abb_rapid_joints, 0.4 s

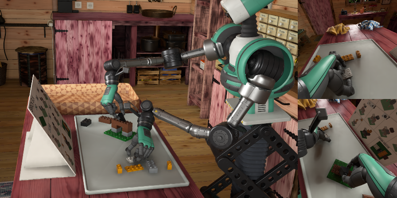R joints 73 27 -66 66 85 -80 -5, 546 -91 99, -49 -3 -87, 62 69 -38, 7, tips 15 31 124, 16 63 125, 7 44 65, -10 40 58, -21 41 52. L joints 25 -1 -33 85 -39 -112 141, 504 158 10, 49 18 -86, 36 -93 0, 26, tips 16 -18 106, 16 -76 108, 6 -43 74, -10 -40 66, -21 -39 60. Torso joints 246. Base. Camera 556 1507 711, -8 -95 -32, -100 7 4
T_ROB_R: MoveAbsJ [72.8,26.8,-66.0,65.8,85.3,-80.4,-5.2], vmax, fine, tool0;
T_ROB_R: g_MoveTo 6.9;
T_ROB_R: Set_thumb [15.1,31.4,124.3];
T_ROB_R: Set_index [15.7,62.6,125.2];
T_ROB_R: Set_middle [6.9,44.1,64.7];
T_ROB_R: Set_ring [-10.0,40.3,57.7];
T_ROB_R: Set_little [-21.5,40.8,52.2];
T_ROB_L: MoveAbsJ [25.1,-1.4,-32.8,85.2,-38.9,-112.0,140.8], vmax, fine, tool0;
T_ROB_L: g_MoveTo 26.3;
T_ROB_L: Set_thumb [16.2,-18.1,106.2];
T_ROB_L: Set_index [16.2,-75.6,107.6];
T_ROB_L: Set_middle [6.5,-43.2,73.9];
T_ROB_L: Set_ring [-9.8,-40.0,65.9];
T_ROB_L: Set_little [-21.0,-39.4,59.8];
Set_torso [246.2];
Set_base [0.0,0.0,0.0];

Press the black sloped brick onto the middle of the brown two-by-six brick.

T_ROB_R: MoveAbsJ [73.4,29.6,-65.4,69.2,85.9,-83.2,-3.7], vmax, fine, tool0;
T_ROB_R: g_MoveTo 0.0;
T_ROB_R: Set_thumb [16.3,45.5,120.3];
T_ROB_R: Set_index [17.7,49.3,121.1];
T_ROB_R: Set_middle [6.8,45.1,62.5];
T_ROB_R: Set_ring [-10.0,41.5,56.5];
T_ROB_R: Set_little [-21.4,41.7,50.6];
T_ROB_L: g_MoveTo 26.6;
T_ROB_L: Set_thumb [16.1,-18.1,106.1];
T_ROB_L: Set_index [16.0,-75.7,107.6];
T_ROB_L: Set_middle [6.5,-43.2,74.0];
T_ROB_L: Set_ring [-9.9,-39.9,65.9];
T_ROB_L: Set_little [-20.8,-39.5,59.9];
Set_base [0.1,0.0,0.0];
